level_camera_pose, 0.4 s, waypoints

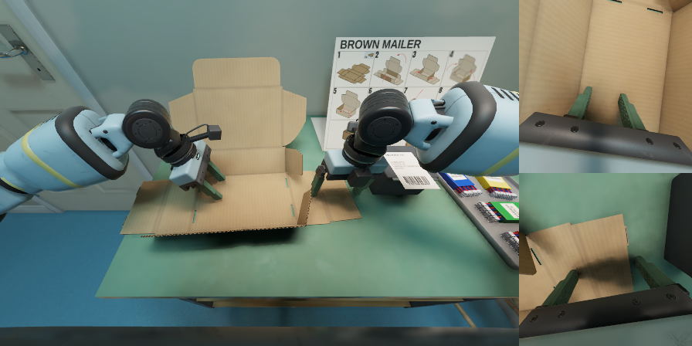R 192 369 255, -3 100 0, 100 3 6, 103. L -106 371 270, 43 90 0, 0 0 -100, 48. Base. Head 0 50. Camera 389, 0 76 65, 100 0 0
R548592314497600500600503506103 L474593318543590500500500400048 B500500500 E500500

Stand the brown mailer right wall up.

R548595314497600501600503506103 L474594317543590499500499400048
